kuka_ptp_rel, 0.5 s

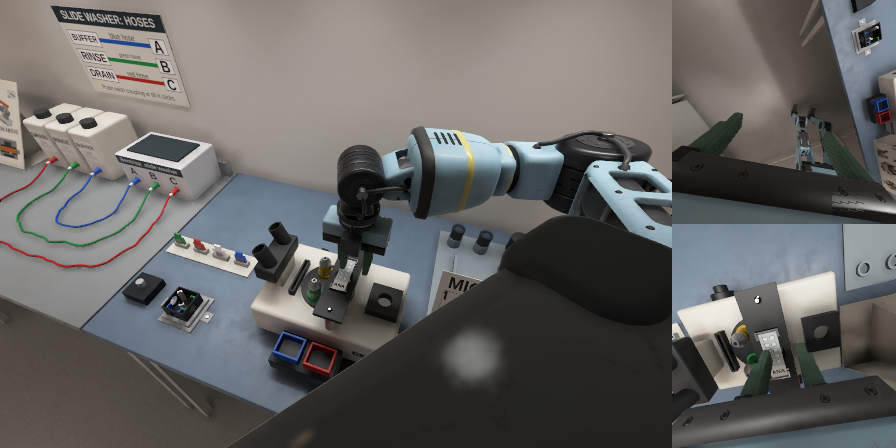R joints 85 58 -84 116 -102 87 110, 402 -273 179, 0 -1 -100, -78 -62 0, 34. L joints 113 68 -76 120 108 -109 56, 349 327 405, 0 -1 -100, 0 -100 1, 110. Torso joints 503. Base. Head -32 44. Camera 103 -43 652, 61 -38 -69, -53 -85 0

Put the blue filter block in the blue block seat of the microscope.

R: PTP_REL {A1 -5.18, A2 20.12, A3 1.02, A4 4.00, A5 0.56, A6 -6.70, A7 -13.44}
R: GRIP(60.3)
L: PTP_REL {A1 -0.07, A2 0.09, A3 -0.03, A4 -0.13, A5 -0.08, A6 0.03, A7 -0.23}
